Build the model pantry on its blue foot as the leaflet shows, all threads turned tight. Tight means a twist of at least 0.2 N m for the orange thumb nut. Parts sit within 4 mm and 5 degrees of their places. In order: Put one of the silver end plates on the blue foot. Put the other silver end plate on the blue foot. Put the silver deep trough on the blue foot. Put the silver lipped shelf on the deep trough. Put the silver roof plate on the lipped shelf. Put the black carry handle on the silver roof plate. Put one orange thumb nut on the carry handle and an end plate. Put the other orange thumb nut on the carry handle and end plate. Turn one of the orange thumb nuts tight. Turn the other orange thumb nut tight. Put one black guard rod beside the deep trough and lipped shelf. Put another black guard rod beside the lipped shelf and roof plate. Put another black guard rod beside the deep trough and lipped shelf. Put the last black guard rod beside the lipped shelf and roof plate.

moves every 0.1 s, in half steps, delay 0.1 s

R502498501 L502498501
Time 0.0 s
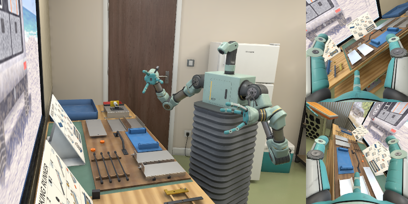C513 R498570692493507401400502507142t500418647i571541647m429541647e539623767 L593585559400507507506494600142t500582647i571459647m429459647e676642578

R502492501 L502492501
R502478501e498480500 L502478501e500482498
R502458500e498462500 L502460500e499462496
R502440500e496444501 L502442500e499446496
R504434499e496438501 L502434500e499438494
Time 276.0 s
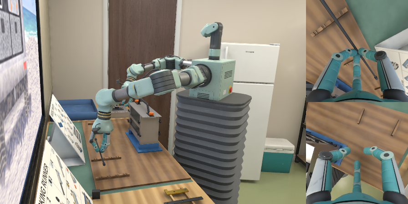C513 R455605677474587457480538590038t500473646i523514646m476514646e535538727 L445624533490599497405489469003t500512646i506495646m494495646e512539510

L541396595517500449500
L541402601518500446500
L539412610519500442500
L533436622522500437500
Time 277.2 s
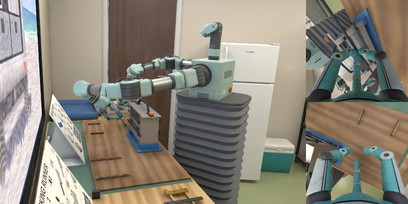C513 R454605677474587457480538590038t500473646i523514646m476514646e535538727 L460600592577558525444581482002t500512646i506495646m494495646e477555546

L542506597511498469500e477530565
L550504579507498480500
L550504562505500486500
L536502541
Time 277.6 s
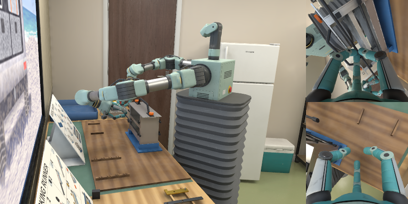C513 R454605678474587457480539590038t500473646i523514646m476514646e535538727 L464602608587540529461591488002t500512646i506495646m494496646e473559557

L522498524
hold
hold
hold
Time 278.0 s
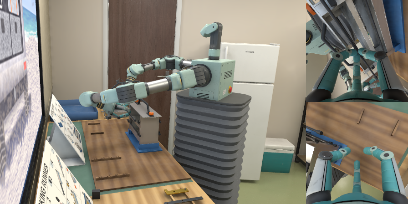C513 R455605677474587457480538590038t500473646i523514646m476514646e535538727 L469602614589536529466593489002t500512646i506495646m494496646e473562558

hold
hold
hold
L506498501
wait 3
L524496507
L538496512
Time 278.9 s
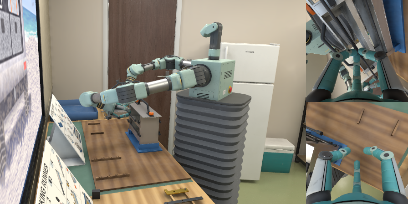C513 R455605677474587457480539590038t500473646i523514646m476514646e535538727 L469602614589536530466593489002t500512646i506495646m494496646e473562557

L542496513502500500500
L533496509
L524498507
L517500504
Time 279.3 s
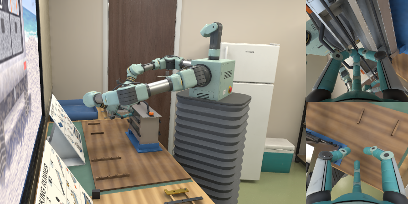C513 R455605677474587457480539590038t500473646i523514646m476514646e535538727 L474602616589536530466593490002t500512646i506495646m494495646e475564554

L515502505
L513504503
L511506504
L509508502
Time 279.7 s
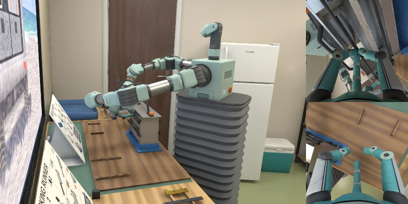C513 R455605677474587457480539590038t500473646i523514646m476514646e535538727 L476603616589535530466593490002t500512646i506495646m494496646e476565553

L507510502
L507510502
L504510501
L504508501
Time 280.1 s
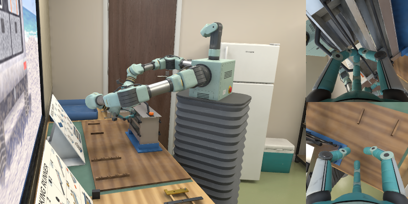C513 R455605677474587457480539590038t500473646i523514646m476514646e535538727 L477605617589535530466594490002t500512646i506495646m494496646e476566553

hold
hold
hold
hold
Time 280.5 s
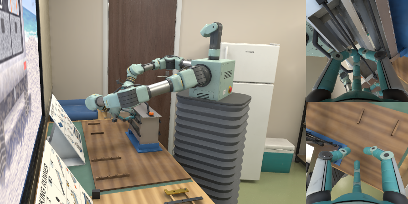C513 R455605677474587457480539590038t500473646i523514646m476514646e535538727 L477606617589535530466593490003t500513646i506495646m494496646e476566554

Lt500495498i494504497m506504497
Lt500499500i499500500m501500500
Lt500502500i501499500m499499500
Lt500503500i502499500m498499500
Lt500504499i503499499m497499499
Lt500508500i509495500m491496500
Lt500506500i510496500m491496500
Lt500503500
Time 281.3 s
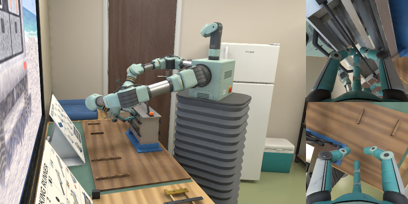C513 R455605677474587457480539590038t500473646i523514646m476514646e535538727 L476606617589535530466593490009t500517646i508494647m491494646e476566554

Lm496498500
Lm498499500
R501488506 L495494497
R500470516 L478486493
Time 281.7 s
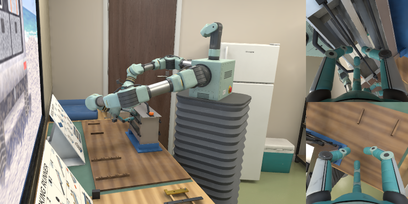C513 R455605677474587457480539590038t500473646i523514646m476514646e535538727 L476606617589535530466593490025t500521647i517490647m483490646e476566554

R495448530 L455474482499500502500
R491432541 L433460471497500505500
R490428545 L428442456495500514500
R491432541e501488496 L436422439491500525500
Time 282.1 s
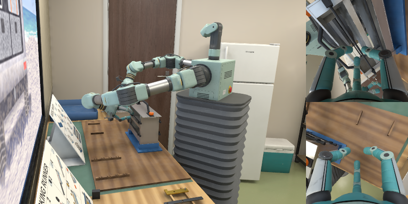C513 R453599681474587457481538590038t500473646i523514646m476514646e536536728 L470604614588536530465593490025t500521646i518490647m483490646e474563556

R495448530e496496493 L449408426488500536500
R500468516 L462402419487500540500
Re494506491 L471408423487500540500e515404457
L476420434489500533500e515412468
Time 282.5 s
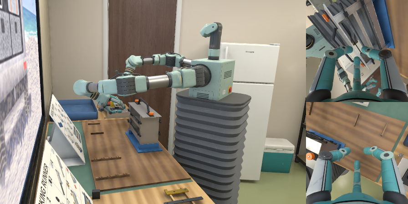C513 R452590687474587457480539590038t500473646i523514646m476514646e536533728 L460591603581551528451586485025t500521646i518490647m483490646e474550553

L483442453491502525500
L492464473
hold
L504494499499500502500
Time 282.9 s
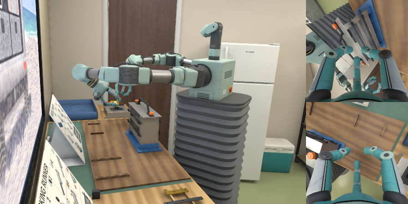C513 R452590687474587457480538590038t500473646i523514646m476514646e536533728 L455581594572565524438576481025t500521646i518490647m483490646e476538547

hold
L506498501
hold
hold
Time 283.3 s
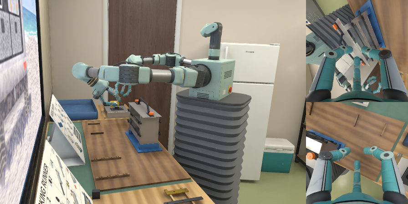C513 R451590687474587457480539590038t500473646i523514646m476514646e536533728 L455581594572566524437575481025t500521646i518490647m483490646e476538547

hold
R505498503
R508498506 L503496503
hold
L505496503
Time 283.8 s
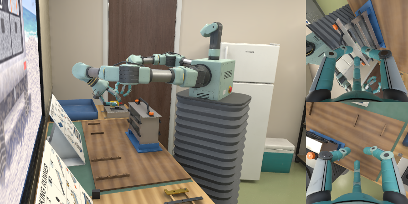C513 R452590687474587457480538590038t500473646i523514646m476514646e536533728 L455581594572566524437575481025t500521646i518490647m483490646e476538547

hold
hold
hold
hold
